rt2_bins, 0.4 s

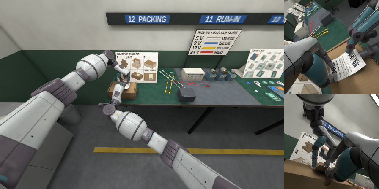R 789 163 118, 86 -16 -48, 43 -28 86, 9, tips 22 37 153, 24 78 155, 8 54 93. L 885 159 100, 0 0 -100, 6 100 0, 7, tips 22 -39 152, 23 -78 154, 9 -54 84. Base. Head 0 46. Camera 194 0 646, 70 0 -72, 0 -100 0

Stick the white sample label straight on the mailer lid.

0 129 128 127 128 128 128 236 128 128 128 128 128 128 128 128 128 128 128 128 128 128 128 232 128 129 128 128 126 129 128 128 132 128 128 128 128 128
